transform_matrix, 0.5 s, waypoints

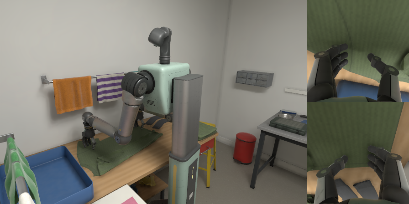R 506 -253 812, 3 0 -100, 100 0 3, 49, tips 0 -34 145, 23 33 147, 0 33 147, -23 33 147. L 545 238 822, 3 0 -100, -100 0 -3, 49, tips 0 34 145, 23 -33 147, 0 -33 146, -23 -33 147. Base. Camera -576 908 1550, 59 -75 -30, -79 -62 1
right matrix: -0.001 1.000 0.026 0.506 1.000 0.001 0.003 -0.253 0.003 0.026 -1.000 0.812; gripper: 0.049; thumb: 0.000 -0.034 0.145; index: 0.023 0.033 0.147; middle: 0.000 0.033 0.147; ring: -0.023 0.033 0.147
left matrix: -0.001 -1.000 0.028 0.545 -1.000 0.001 -0.002 0.238 0.001 -0.028 -1.000 0.822; gripper: 0.049; thumb: 0.000 0.034 0.145; index: 0.023 -0.033 0.147; middle: 0.000 -0.033 0.146; ring: -0.023 -0.033 0.147
base: 0.000 0.000 0.000

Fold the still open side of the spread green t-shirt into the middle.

right matrix: -0.002 1.000 0.030 0.531 1.000 0.001 0.003 -0.259 0.003 0.030 -1.000 0.812; thumb: 0.000 -0.035 0.145; index: 0.023 0.032 0.147; ring: -0.023 0.034 0.147
left matrix: -0.001 -0.999 0.033 0.596 -1.000 0.001 0.004 0.229 -0.004 -0.033 -0.999 0.818; gripper: 0.053; thumb: 0.000 0.037 0.145; index: 0.023 -0.035 0.147; middle: 0.000 -0.035 0.146; ring: -0.023 -0.035 0.147
